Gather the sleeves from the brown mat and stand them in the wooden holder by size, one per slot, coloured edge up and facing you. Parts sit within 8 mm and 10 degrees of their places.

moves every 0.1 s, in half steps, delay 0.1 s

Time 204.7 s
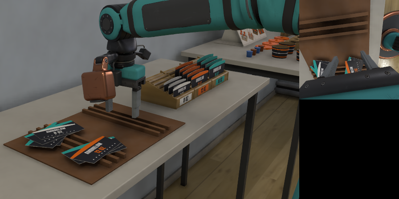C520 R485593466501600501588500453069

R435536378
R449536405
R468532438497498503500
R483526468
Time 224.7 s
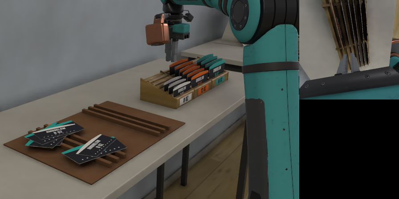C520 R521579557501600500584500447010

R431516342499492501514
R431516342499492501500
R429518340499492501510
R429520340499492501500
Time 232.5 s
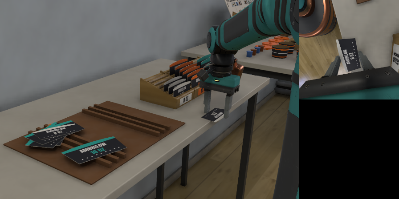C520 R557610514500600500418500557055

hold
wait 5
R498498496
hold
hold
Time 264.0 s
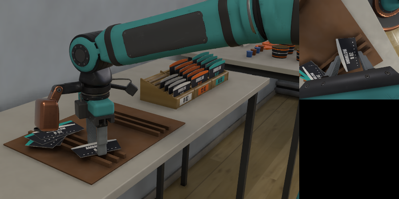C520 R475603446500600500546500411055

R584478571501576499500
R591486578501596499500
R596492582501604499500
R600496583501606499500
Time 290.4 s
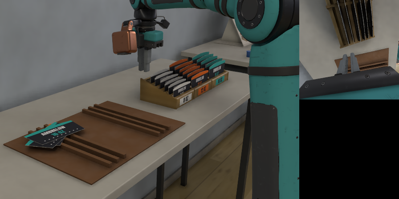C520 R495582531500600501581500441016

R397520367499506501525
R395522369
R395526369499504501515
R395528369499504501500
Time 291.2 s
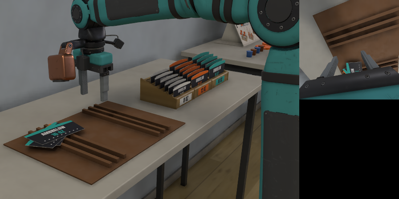C520 R463591491501600501577500437079

R403540378499506501500
R416540396
R434540418
R459534447
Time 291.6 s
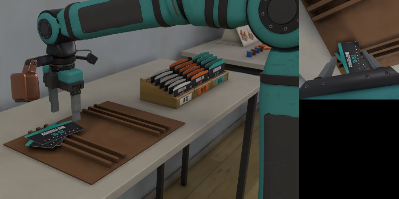C520 R446598470501600501575500434080

R480528471
R494516489
hold
hold
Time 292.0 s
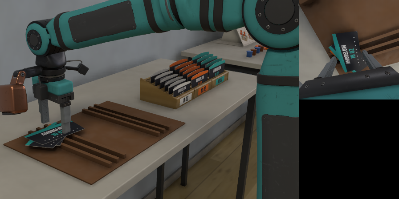C520 R444602467500600500575500434080

hold
R501508499
R500516500
R500520500
R500514500
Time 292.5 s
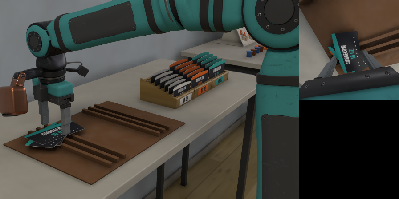C520 R444603466500600500575500434080

hold
hold
hold
R501498499500500500492
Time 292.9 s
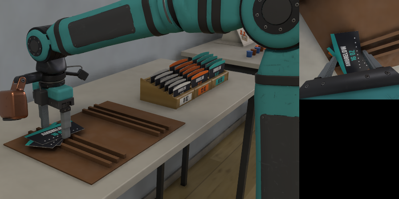C520 R443605467500600500575500434080

hold
R501498499500500500492
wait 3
R501490499
R506482500500502500500
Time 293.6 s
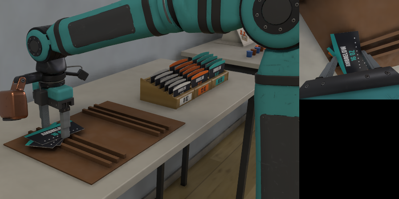C520 R443605467500600500575500434075

R524472506500506500500
R549466515501516501500
R580468525501540501500
R605474531500568500500
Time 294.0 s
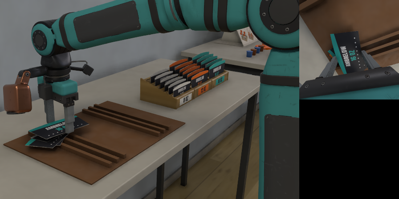C520 R448601468500600500572500430075

R613484533500588500500
R613490533500598500500
R613492536501600499500
R616494536501602499500
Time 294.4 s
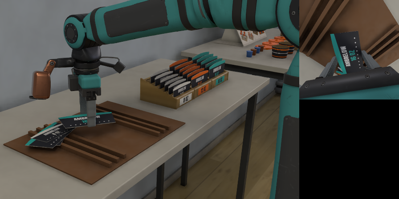C520 R468599474499600500523500403075

R623494537501600499500
R626496537501600499500
R629498540501600499500
R631500541501600499500
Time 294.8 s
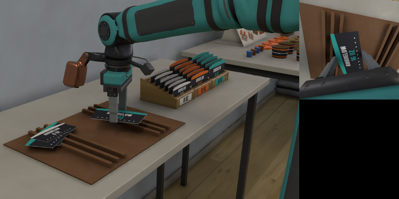C520 R489598481499600500465499406075

R634500544501600499500
R634502547501600499500
R632502548501600499500
R630506551500600497500
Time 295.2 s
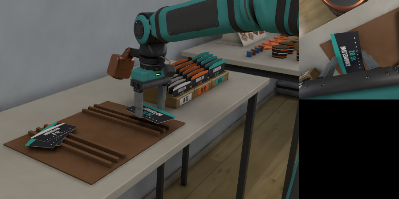C520 R508598488499600500424499435075

R625506553500600497500
R621508557500600497500
R616508557503600497500
R610512560503600497500
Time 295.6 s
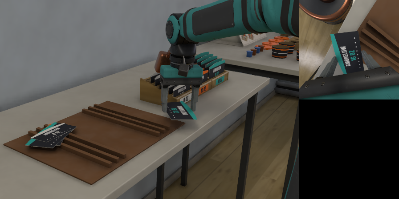C520 R531600498499600499400499495075

R609514562501600496500
R606518565500594497500
R598522562500572497500
R584526556501548499500
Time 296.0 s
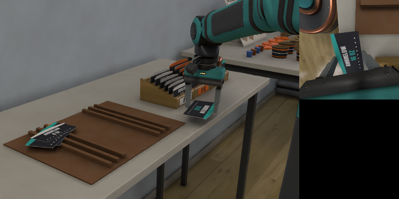C520 R546602507499600500410499543075

R560530541501524499500
R538532527
R519526512
R507518504
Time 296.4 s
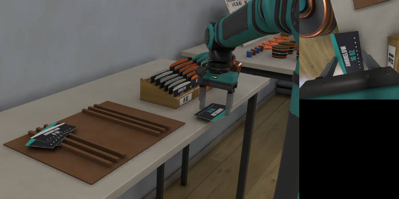C520 R556608514500600500417500556075

R503508500
R501502499500500500510
hold
hold
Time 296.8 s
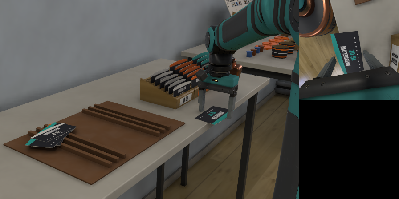C520 R556610514500600500417500556085

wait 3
R501492496505500507500
R501488496512500516500
R504482496521500527500
R505480494526500537500
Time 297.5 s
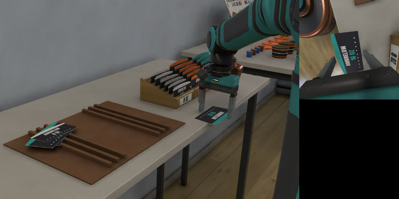C520 R556609514497600502417496556085

R508482494529500543500
R511486491532500545500
R515490489532502545500
R518494486532502545491
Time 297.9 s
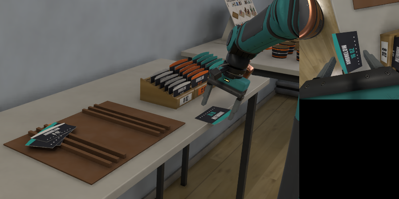C520 R557607514474595517421469553085

R518496486532502545500
R518498486532500545491
R516500488532500545500
R515502489532500545492
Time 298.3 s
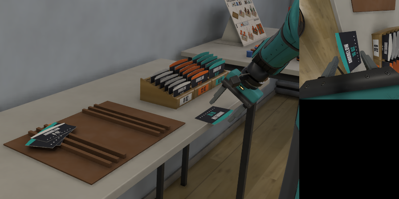C520 R560606512451581533433441546067

R514504491532500545500
R510506493532502545489
R505508494532502545500
R503506497532500545489
